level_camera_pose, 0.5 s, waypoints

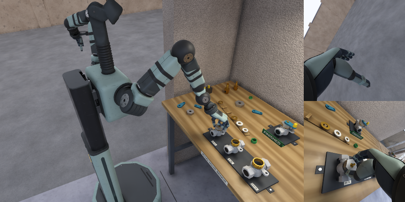R 304 733 762, -1 100 0, 96 1 -29, 30, tips 16 19 104, 21 62 106, 6 61 105, -8 36 47. L -548 491 1412, -1 100 2, 23 2 -97, 81, tips 13 10 103, 18 -89 104, 3 -89 105, -11 -90 102. Base. Camera 810, -4 58 81, 100 7 0
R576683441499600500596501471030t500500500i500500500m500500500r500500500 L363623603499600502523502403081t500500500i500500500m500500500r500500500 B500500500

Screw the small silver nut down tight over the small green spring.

R576683441500600499518499402015t503535484i497478494m499481492r500499501
